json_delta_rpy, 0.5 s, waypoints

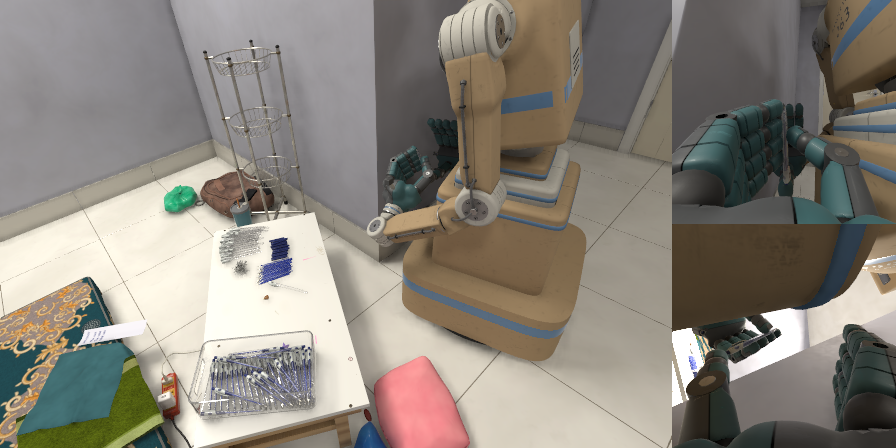R 260 -102 255, 19 84 51, 2 -52 85, 156, tips 0 -98 180, 43 93 184, 14 93 184, -14 93 184, -43 93 184. L 276 18 269, -5 -87 49, -99 11 8, 3, tips 0 17 179, 43 -12 183, 14 -12 183, -14 -12 183, -43 -12 183. Camera -122 1029 847, 48 -64 -60, -83 -54 -9

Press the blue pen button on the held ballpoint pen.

{"right": {"position": {"x": -0.5, "y": -1.9, "z": -3.7}, "rotation": {"roll": 0.5, "pitch": -0.2, "yaw": -0.1}, "thumb": {"thumb_x": 0.0, "thumb_y": 2.1, "thumb_z": 1.0}, "index": {"index_x": 0.0, "index_y": -0.1, "index_z": 0.1}, "middle": {"middle_x": 0.0, "middle_y": -0.1, "middle_z": 0.1}, "ring": {"ring_x": 0.0, "ring_y": -0.1, "ring_z": 0.1}, "little": {"little_x": 0.0, "little_y": -0.1, "little_z": 0.1}}, "left": {"position": {"x": -0.3, "y": -0.5, "z": -0.7}, "rotation": {"roll": 0.0, "pitch": 0.1, "yaw": 0.0}, "grip": 0.00, "thumb": {"thumb_x": 0.0, "thumb_y": -10.7, "thumb_z": -3.5}, "index": {"index_x": 0.0, "index_y": 8.6, "index_z": -3.9}, "middle": {"middle_x": 0.0, "middle_y": 7.1, "middle_z": -2.8}, "ring": {"ring_x": 0.0, "ring_y": 7.1, "ring_z": -2.8}, "little": {"little_x": 0.0, "little_y": 7.1, "little_z": -2.8}}}
